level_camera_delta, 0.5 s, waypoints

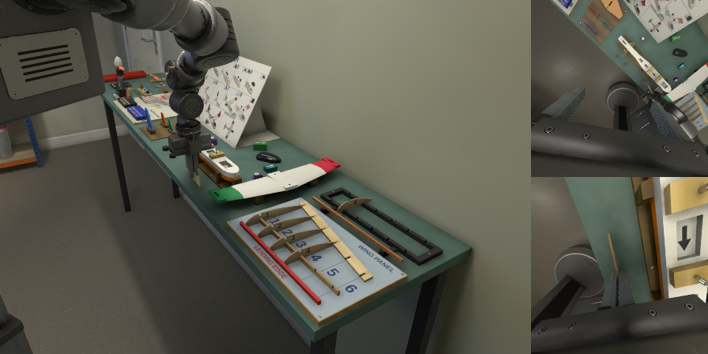R -210 520 1018, 0 100 0, 87 0 50, 2. L -341 95 1204, 0 100 0, 88 0 -47, 110. Base. Camera 548, 0 46 89, 100 0 0

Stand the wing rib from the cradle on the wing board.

R530410470500500500498 L500500500500500500500 B499500500
